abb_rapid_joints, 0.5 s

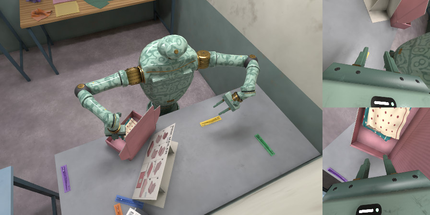R joints 146 85 -128 117 -123 117 -173, 396 -430 983, 0 -1 -100, 25 97 -1, 39. L joints 107 70 -88 113 154 -83 0, 433 205 1039, -7 -68 -73, -88 -30 36, 45. Torso joints 264. Base. Camera 922 -348 2039, -52 18 -84, 32 95 1
T_ROB_R: MoveAbsJ [146.3,85.1,-128.3,117.2,-123.4,116.8,-173.4], vmax, fine, tool0;
T_ROB_R: g_MoveTo 38.9;
T_ROB_L: MoveAbsJ [106.6,69.6,-87.7,113.4,153.8,-83.4,-0.2], vmax, fine, tool0;
T_ROB_L: g_MoveTo 45.3;
Set_torso [263.8];
Set_base [0.0,0.0,0.0];

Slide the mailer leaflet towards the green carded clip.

T_ROB_R: MoveAbsJ [146.3,84.9,-128.3,117.2,-123.4,116.7,-173.2], vmax, fine, tool0;
T_ROB_L: MoveAbsJ [106.5,69.6,-87.7,113.3,153.8,-83.4,-0.4], vmax, fine, tool0;
Set_base [-13.8,32.6,-4.3];
